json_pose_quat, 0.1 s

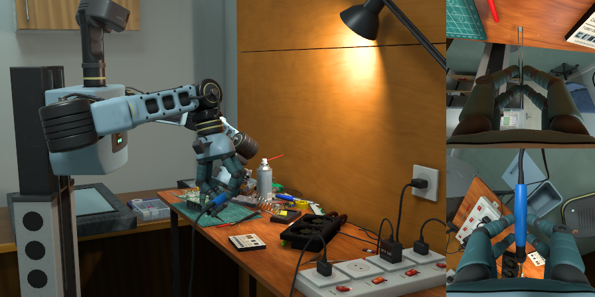R 420 -353 227, 21 -17 -96, -92 31 -25, 13, tips 18 -14 131, 19 15 130, -19 15 130, -19 -15 130. L 364 26 79, -50 -29 -81, 52 -86 -1, 3, tips 19 10 131, 19 -10 132, -19 -7 130, -19 9 130. Base. Camera 437 -1431 517, -2 98 -17, 100 1 -1
{"right": {"position": [0.420, -0.353, 0.227], "rotation": [0.038, -0.572, 0.809, -0.131], "gripper": 0.013, "thumb": [0.018, -0.014, 0.131], "index": [0.019, 0.015, 0.130], "middle": [-0.019, 0.015, 0.130], "ring": [-0.019, -0.015, 0.130]}, "left": {"position": [0.364, 0.026, 0.079], "rotation": [0.077, 0.917, 0.257, -0.294], "gripper": 0.003, "thumb": [0.019, 0.010, 0.131], "index": [0.019, -0.010, 0.132], "middle": [-0.019, -0.007, 0.130], "ring": [-0.019, 0.009, 0.130]}, "base": [0.000, 0.000, 0.000]}

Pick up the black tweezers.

{"right": {"rotation": [0.038, -0.572, 0.809, -0.130], "gripper": 0.000, "thumb": [0.019, 0.010, 0.118], "index": [0.018, -0.024, 0.102], "middle": [-0.019, -0.024, 0.104], "ring": [-0.020, 0.024, 0.100]}, "left": {"position": [0.400, -0.031, 0.082], "rotation": [0.060, 0.935, 0.189, -0.296], "gripper": 0.000, "thumb": [0.019, 0.008, 0.130], "index": [0.019, -0.007, 0.131], "middle": [-0.019, 0.000, 0.127], "ring": [-0.019, 0.001, 0.127]}}
